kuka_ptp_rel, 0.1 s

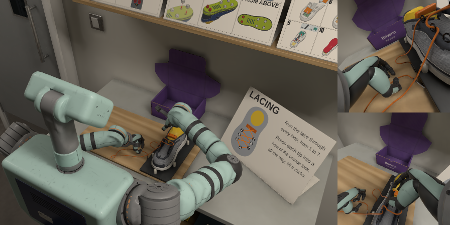R joints 66 31 -62 87 74 -69 99, 529 30 170, -18 50 -85, 98 1 -21, 3, tips 15 28 90, 15 51 92, 5 36 62. L joints 25 32 -42 99 32 -74 94, 487 129 19, 8 -31 -95, -97 -23 0, 2, tips 15 -29 91, 15 -50 92, 5 -36 63. Torso joints 359. Base. Camera -366 -492 1150, 66 37 -65, 49 -87 0

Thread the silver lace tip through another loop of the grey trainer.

L: PTP_REL {A1 -0.09, A2 -0.13, A3 -0.13, A4 -0.59, A5 -0.42, A6 0.71, A7 -0.22}
